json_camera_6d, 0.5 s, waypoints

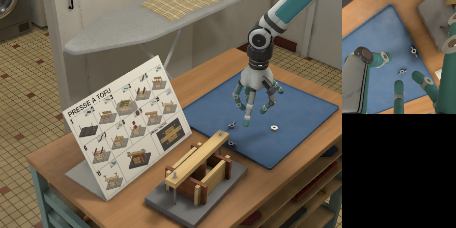R 263 -24 1585, 0 81 58, -79 -35 50, 48, tips 0 -32 146, 110 -36 132, 19 26 146, -19 26 147, -112 -36 129. Base. Camera 1086, -1 -81 -59
{"arm": {"position": [0.263, -0.024, 1.585], "rotation": [-0.611, 0.461, -0.644, -0.792, -0.355, 0.497], "gripper": 0.048, "thumb": [0.000, -0.032, 0.146], "index": [0.110, -0.036, 0.132], "middle": [0.019, 0.026, 0.146], "ring": [-0.019, 0.026, 0.147], "little": [-0.112, -0.036, 0.129]}, "base": [0.000, 0.000, 0.000]}

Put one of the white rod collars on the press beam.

{"arm": {"position": [0.356, -0.046, 1.683], "rotation": [-0.615, 0.466, -0.636, -0.788, -0.360, 0.499], "gripper": 0.048, "thumb": [0.000, -0.032, 0.146], "index": [0.114, -0.037, 0.128], "middle": [0.018, 0.025, 0.146], "ring": [-0.019, 0.025, 0.146], "little": [-0.112, -0.036, 0.130]}, "base": [0.000, 0.000, 0.000]}
